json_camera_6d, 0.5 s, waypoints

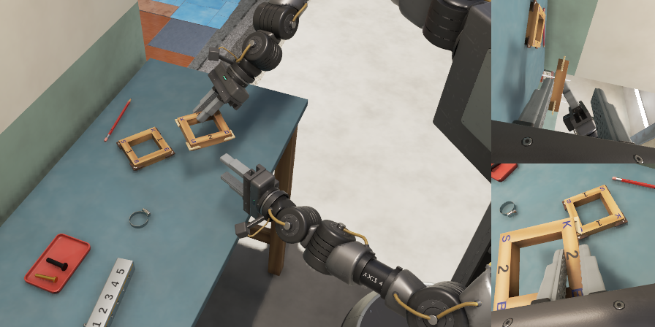R -108 -119 1348, -70 66 27, -39 -67 64, 16. L -40 11 1214, -69 -52 50, 1 -69 -72, 46. Camera 1014, 1 -69 -73
{"right": {"position": [-0.108, -0.119, 1.348], "rotation": [-0.602, -0.342, -0.722, -0.385, -0.667, 0.637], "gripper": 0.016}, "left": {"position": [-0.040, 0.011, 1.214], "rotation": [-0.720, 0.499, -0.483, 0.005, -0.692, -0.722], "gripper": 0.046}}

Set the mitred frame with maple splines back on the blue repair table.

{"right": {"position": [-0.104, -0.130, 1.364], "rotation": [-0.620, -0.379, -0.687, -0.309, -0.687, 0.658], "gripper": 0.000}, "left": {"position": [-0.040, 0.012, 1.214], "rotation": [-0.720, 0.499, -0.483, 0.005, -0.692, -0.722], "gripper": 0.046}}
